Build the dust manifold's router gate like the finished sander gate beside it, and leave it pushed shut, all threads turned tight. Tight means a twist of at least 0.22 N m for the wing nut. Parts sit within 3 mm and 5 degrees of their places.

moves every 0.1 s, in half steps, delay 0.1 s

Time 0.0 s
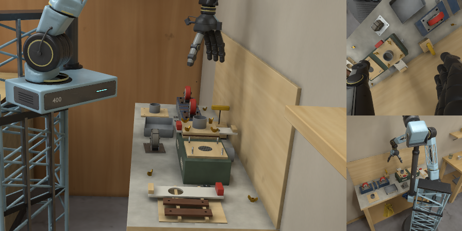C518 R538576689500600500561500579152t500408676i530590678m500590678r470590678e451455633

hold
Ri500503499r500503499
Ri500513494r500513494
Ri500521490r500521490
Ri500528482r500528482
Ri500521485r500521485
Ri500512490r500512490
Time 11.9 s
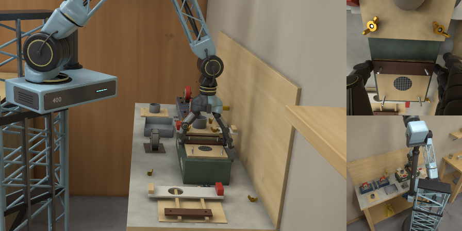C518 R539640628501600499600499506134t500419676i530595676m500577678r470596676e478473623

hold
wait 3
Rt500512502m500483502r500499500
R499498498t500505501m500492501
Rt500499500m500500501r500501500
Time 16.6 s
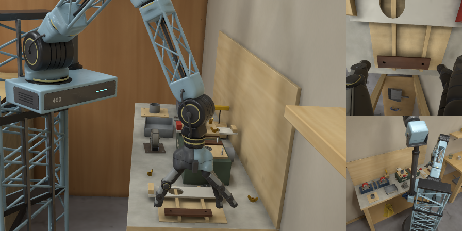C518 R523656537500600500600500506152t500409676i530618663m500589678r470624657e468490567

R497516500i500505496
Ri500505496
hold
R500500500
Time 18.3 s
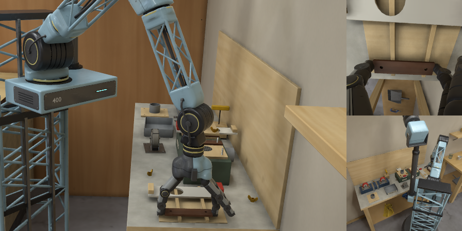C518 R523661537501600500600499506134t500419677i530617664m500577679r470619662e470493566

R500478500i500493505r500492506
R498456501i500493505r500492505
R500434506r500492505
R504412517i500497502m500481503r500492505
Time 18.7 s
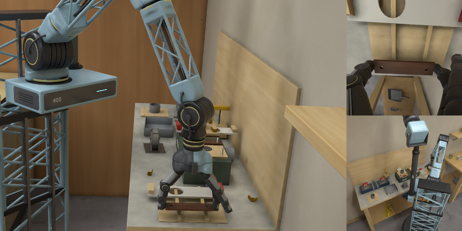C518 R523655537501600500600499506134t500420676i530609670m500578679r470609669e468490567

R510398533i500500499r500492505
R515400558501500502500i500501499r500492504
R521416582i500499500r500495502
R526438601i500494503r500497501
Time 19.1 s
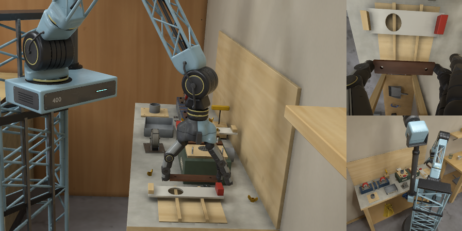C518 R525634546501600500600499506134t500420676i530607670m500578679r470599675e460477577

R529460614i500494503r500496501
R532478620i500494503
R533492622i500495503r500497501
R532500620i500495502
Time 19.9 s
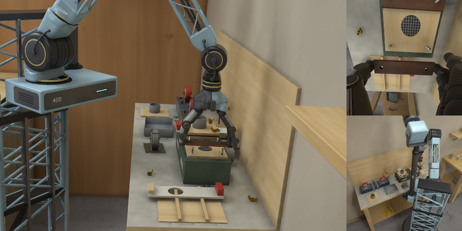C518 R538627594500600500600500506134t500420676i530596675m500578679r470594676e466468604

R510524539
R505522515
hold
hold
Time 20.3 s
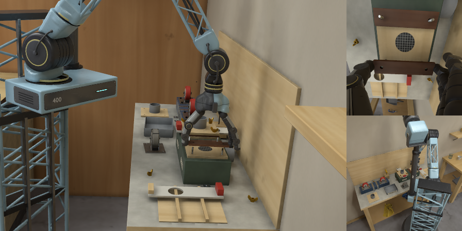C518 R541631602500600500600500506134t500420676i530595676m500578679r470594676e470470608

hold
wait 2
R499500498
hold
hold
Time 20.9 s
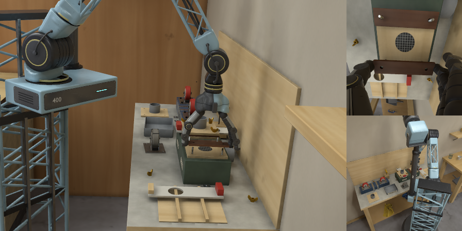C518 R540631602500600500600500506134t500420676i530595676m500578679r470594676e470470608

hold
hold
R498504501
R498510501
R500512500499500498500
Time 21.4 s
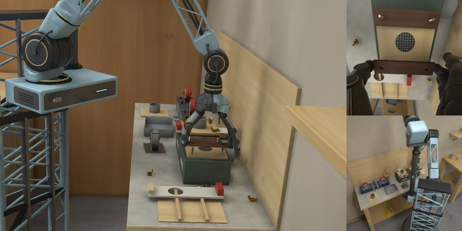C518 R540632602500600500600500506134t500420676i530595676m500578679r470594676e471470608

R500512500
R499510498
R499512498
R499512498
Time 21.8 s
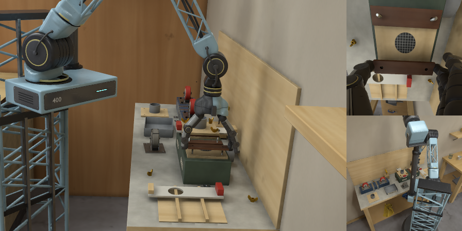C518 R540634602501600499600499506134t500420676i530595676m500578679r470594676e472471608

R498512501
R498510501
R500510500
R502510499
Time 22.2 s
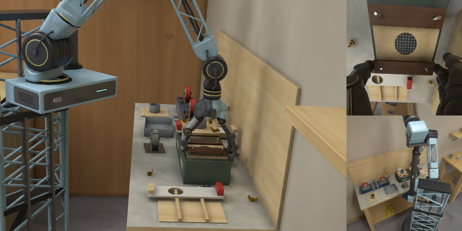C518 R540637602501600499600499506134t500420676i530595676m500578679r470594676e474473608

R500512500
R499512498
R499512498
R500510500
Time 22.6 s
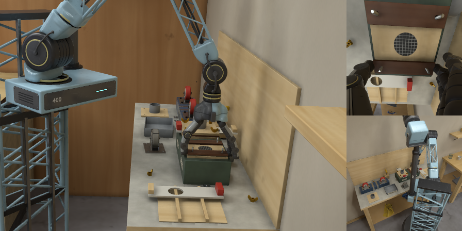C518 R540639602501600499600499506134t500420676i530595676m500578679r470594676e475474608

R500508500
R500500500
hold
hold
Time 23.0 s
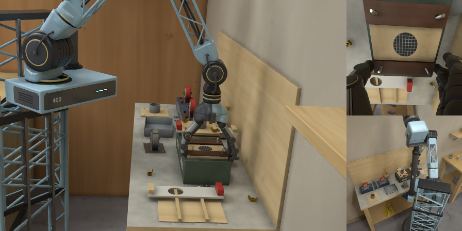C518 R540640602501600499600499506134t500420676i530595676m500578679r470594676e476475608

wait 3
R499500498t500510502m500484502
R499498498t500504501m500493501
Rt500499500m500500501
Rm500500501
Rt500499500m500500501
R500498500t500499500m500500501
R500490500t500497501i500502499m500502500r500502499
R498480501t500493501i500509496m500507500r500509496
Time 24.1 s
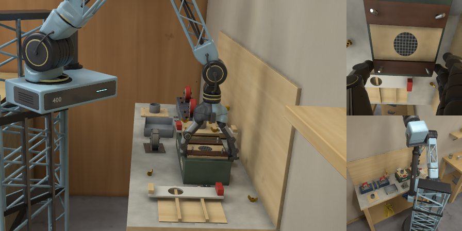C518 R540640601501600499600499506139t500418676i530595676m500580679r470594676e475474607

R498474501t500492500i500517491m500508499r500516491
R500476500i500522486r500517491
R502486499i500519487r500516490
Ri500513490r500513491
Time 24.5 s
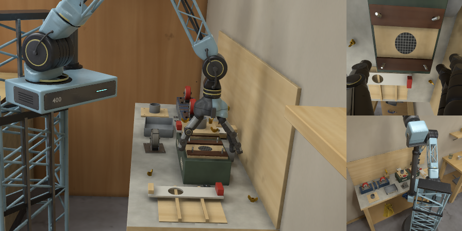C518 R540635602501600499600499506152t500410676i530609669m500588679r470608669e473472608

Rt500499500i500508493r500511491
Rr500508493
R497496500t500502500i500504496m500499500r500506495
R499482498t500506500m500496500r500503498
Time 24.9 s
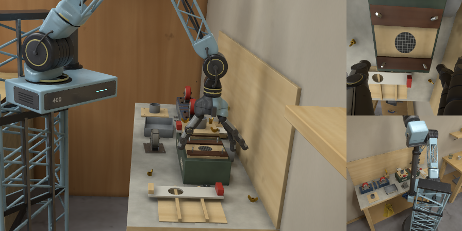C518 R540635602501600499600499506152t500408676i530619662m500588679r470622659e472472608

R500464497500506500500t500509500m500493500
R503450492500526497500t500510499m500490499
R505446485499546498500t500510499m500490499
R506464479499562498500t500508499m500490499
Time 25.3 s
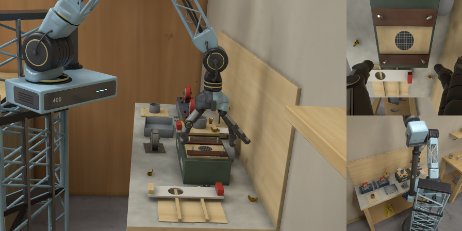C518 R540628601502600499600498498140t500417676i530619662m500581679r470625657e468468610

R506484476497572497500t500507500m500490500
R506498474497576497500t500506500m500490500
R508498475497576497500t500507500m500489500
R509500474495576497500t500507500m500489500
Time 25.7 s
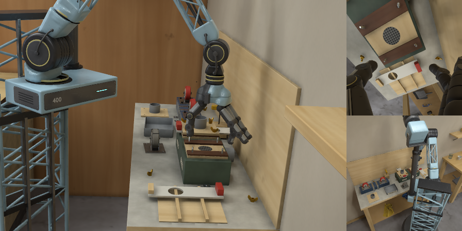C518 R542623596502600497586496450119t500426676i530620662m500568678r470625657e467466616

R509500474495576497500t500508500m500488500
R508502475496576498500t500508500m500488500
R506500474497576497500t500508500m500488500
R506500474496574495500t500509500m500488500
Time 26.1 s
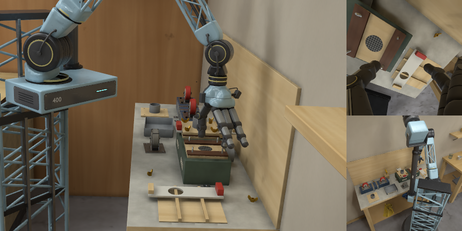C518 R543623590502600493546493411098t500434676i530620662m500555678r470625657e471468623

R508500475495574497500t500509500m500488500
R508500475496576501500t500509500m500488500
R509500474495576504500t500509500m500488500
R509500474495576504500t500509500m500495500
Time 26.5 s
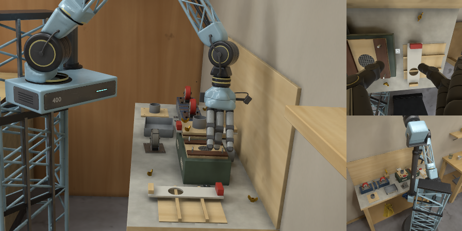C518 R545623585499600491491491401075t500443676i530620662m500541678r470625657e476471629

R509500474494576502500t500510500m500495500
R509502474494576502500t500511500m500496500
R508504472495574504500t500512500
R508510472497574503500t500512500m500498500
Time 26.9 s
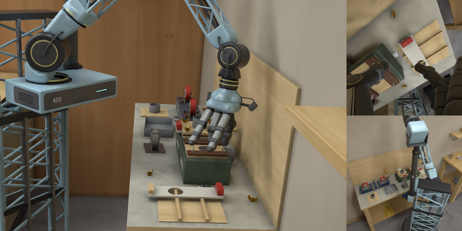C518 R546623579491599491440487421057t500453676i530620662m500534678r470625657e483477635

R509518471497576503500t500502499m500497499
R508540472497576503500t500504499i500503497m500491498r500498502
R509562474497572503500t500502500i500505495m500500501r500499500
R506584479497554503500t500501500m500500501
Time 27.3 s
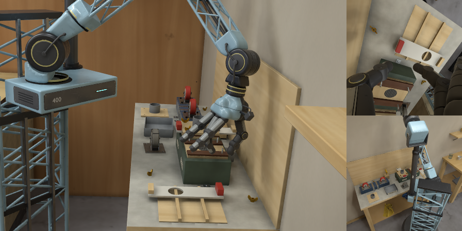C518 R548628574485599496407484465045t500461676i530619662m500529677r470625657e492486636

R503592485498536501500t500506499i500504496m500496499r500499501
R500578494498518501500t500504500i500505496m500503500r500505496
R499552498t500503500m500503500r500505496
R498526501
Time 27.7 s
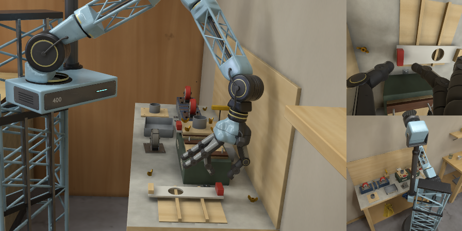C518 R549645570482598500402482495038t500465675i530618662m500526677r470621660e502500634

Ri500504496
hold
Ri500503497
Ri500505496
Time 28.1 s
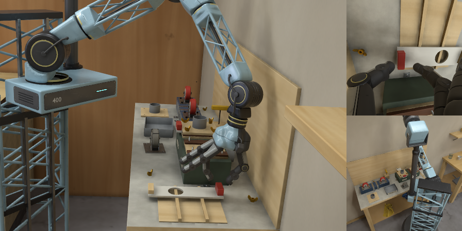C518 R549649571482598499402482495042t500466676i530622660m500531678r470624657e503502634

hold
R500508497i500503497
R503524495
R505538493
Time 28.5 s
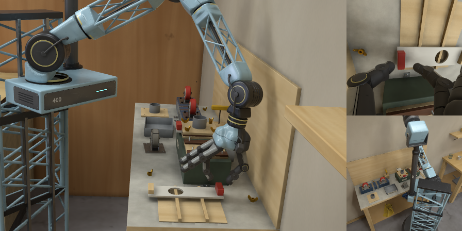C518 R549649570482598499402482494042t500466676i530625656m500531678r470625657e504503634

R503544497
R502532499
R500514500
R500502500
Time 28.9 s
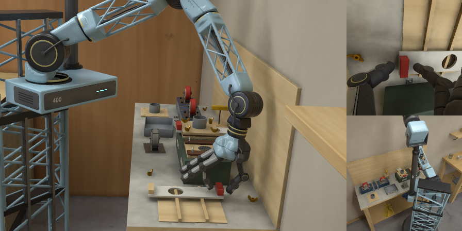C518 R550657570482598499402482495042t500466676i530625657m500531678r470625657e507508632

hold
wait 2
R499500498t500501500m500499500
R499502498t500504500m500495500
hold
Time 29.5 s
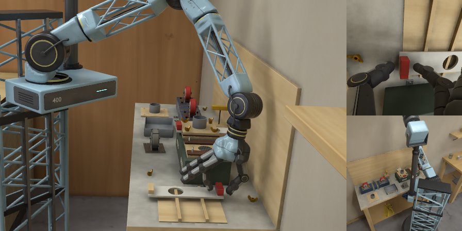C518 R550657570482598499402482494041t500466676i530625657m500531678r470625657e507508632

Rt500504500
Rt500504500m500495500
Rt500504500
Rt500504500m500496500
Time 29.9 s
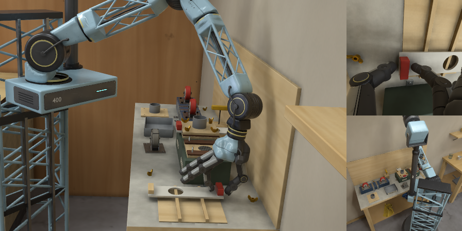C518 R550658570482598499402482494031t500471675i530625657m500525678r470625657e507508632

Rt500504500m500495500
Rt500504500
Rt500504500m500495500
Rt500504500m500495500
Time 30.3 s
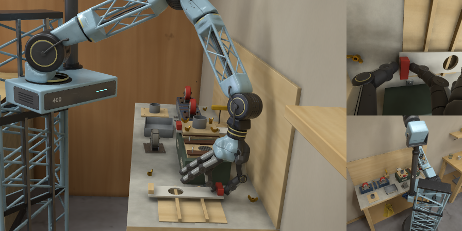C518 R550658570482598499402482494021t500475675i530625657m500520678r470625657e507508632

Rt500504500m500495500
Rt500501500m500501500
R500496500t500507498i500497503m500488495r500498502
R500482500t500515494i500493506m500476488r500495505
R498464501t500521490m500466482r500493506
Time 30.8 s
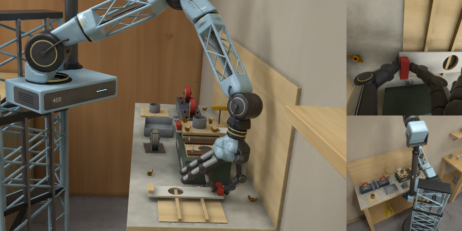C518 R550657570482598499402482494017t500478676i530625657m500518678r470624657e507508632

R497438503500496500500i500492506m500468483r500492507
R493414504500490500500t500520492i500492506m500467483r500492506
R484392511500474500500i500492506r500492506
R470386520500458500500i500492505m500466483r500492506
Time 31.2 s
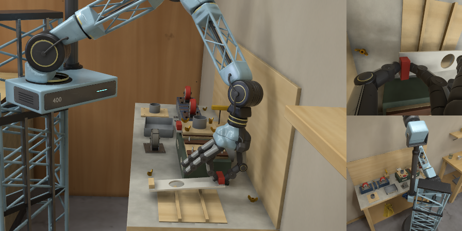C518 R549645570483599498402483491014t500480674i530616664m500517677r470616664e502500634

R458404531498438501500i500492505r500492505
R449432536500424503500i500492505
R447462540498420504500i500492505m500467483r500498501
R446480538498420504500i500492505r500496502
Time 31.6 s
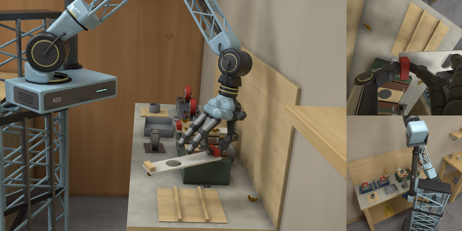C518 R541626576486599491414483452014t500480675i530606670m500517678r470606671e486480639

R446492541500418503500i500494503r500495503
R450498540498418501500
R453500537498420501500r500496502
R457500539498420501500i500497501
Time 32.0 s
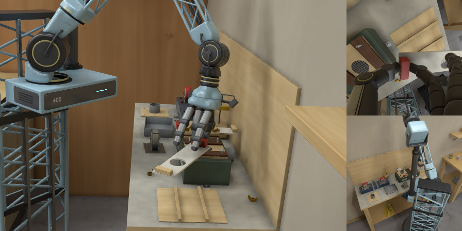C518 R530623584493598483457482412014t500480675i530598675m500517678r470602673e473469640

R463498540498420501500
R466498540498420501500i500497501r500498501
R470498539500420500500
R474500538500420500500
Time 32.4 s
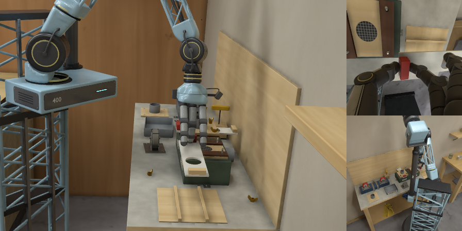C518 R523623592503598481514481403014t500480675i530595676m500517678r470599675e462461637

R479500537500420500500
R483498538500420500500
R489498536500426500500
R490498532500430500500
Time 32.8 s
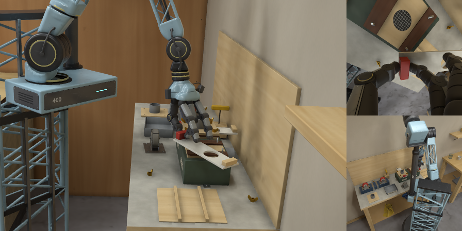C518 R518624601514598485566480428014t500480675i530594676m500517678r470598675e453456630

R492500531502434499500
R493500529502438499500
R494502526502442499500
R495510528502444499500
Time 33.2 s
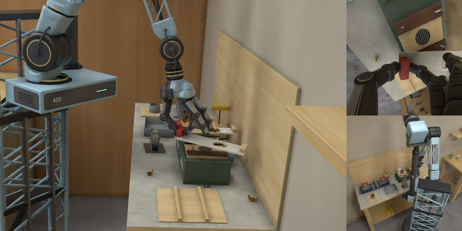C518 R517624608519598493593480468014t500480675i530594676m500517678r470598675e448455622

R494524526502446499500
R496534517502462499500
R498538507502484499500
R500526503502496499500
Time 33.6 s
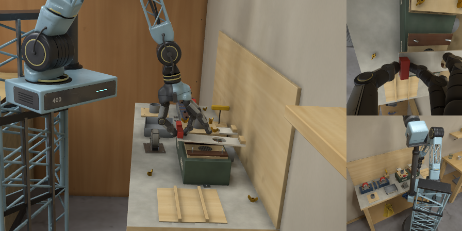C518 R516628613521598501598479504014t500480675i530594676m500517678r470598675e450457613

hold
hold
hold
R500500500
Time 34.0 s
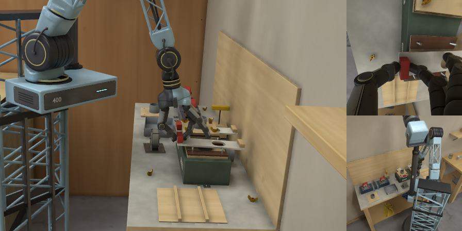C518 R516631613521598502598479506014t500480675i530594676m500517678r470598675e453458611

R500504503500500497500
R498508501499502496500
R498510501499502496500
R500510503500500494500
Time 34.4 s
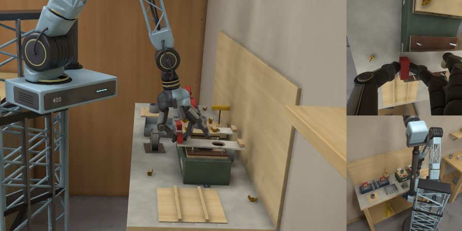C518 R516632613522598501597478505014t500480675i530594676m500517678r470598675e454459612

R498510501
R499510498
R500510500
R500512500
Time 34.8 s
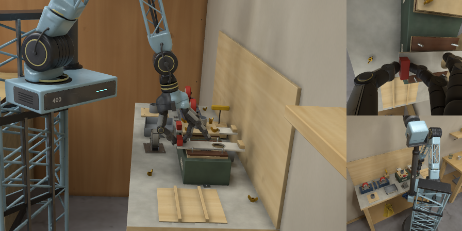C518 R516635614524597502597476505014t500480675i530594676m500517678r470598675e456460613

R500508500
hold
hold
hold
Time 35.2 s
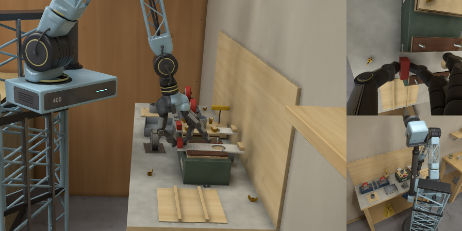C518 R516636614524597502597476505014t500480675i530594676m500517678r470598675e458461613

Rt500510497m500482493
Rt500499500m500499500
Rm500501500
hold
Rt500500499m500500499
Rt500499499m500500499
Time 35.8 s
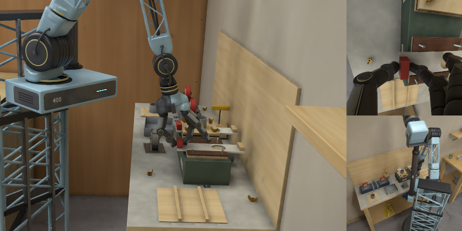C518 R516636614524597502597476505018t500477675i530594676m500519678r470598675e458461613

Rt500495500i500502499m500504499r500502499
R497496500t500489501i500515492m500511500r500514492
R497480500t500486501i500517491m500514500r500520487
R498462504498500501500t500486501i500517490m500514501r500519487
R495452531498492501500t500487500i500516489m500512500r500512491
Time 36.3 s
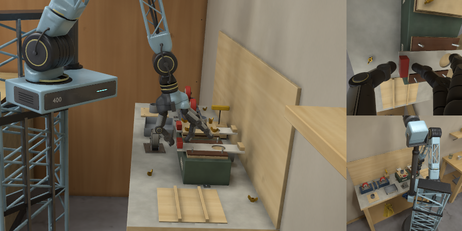C518 R516634614524597501597476505039t500467675i530608669m500530678r470612667e456460613

R491452563498484501500t500487500i500514490m500511500r500509493
R487470590497478503500t500487500m500511500r500506495e470480536
R485488608495472504500t500489500i500506495m500510500e492490546
R484500616497470505500t500494500e506496556
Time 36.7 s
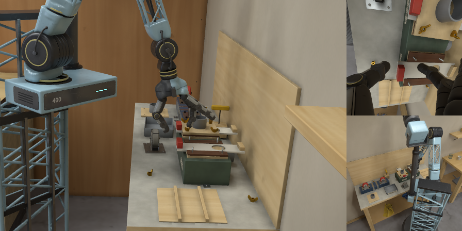C518 R513626628523597502596477518066t500453676i530623659m500543678r470623658e448454619

R482500621498470504500r500501499
R479500620498468504500
R479500623495468504500
R480500628495468504500
